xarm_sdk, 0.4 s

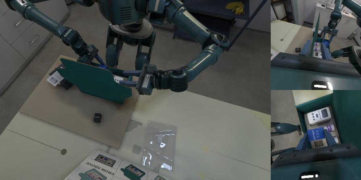R 366 0 155, 0 51 -86, 100 0 0, 53. L 466 199 314, 6 -94 -34, -100 -7 0, 35. Base. Camera 743 356 810, -43 -17 -89, -36 93 -1
right.set_servo_cartesian([366.4, -0.5, 154.8, 179.7, -30.9, 90.3])
right.set_gripper_position(410)
left.set_servo_cartesian([466.0, 199.0, 313.8, 179.3, -70.0, -85.5])
left.set_gripper_position(274)
base.move(0.0, 0.0, 0.0)

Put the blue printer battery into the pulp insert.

right.set_servo_cartesian([361.4, 13.7, 101.3, 184.3, -35.9, 91.2])
right.set_gripper_position(327)
left.set_servo_cartesian([465.9, 199.1, 313.6, 179.3, -70.0, -85.5])
base.move(0.0, 0.1, 0.0)
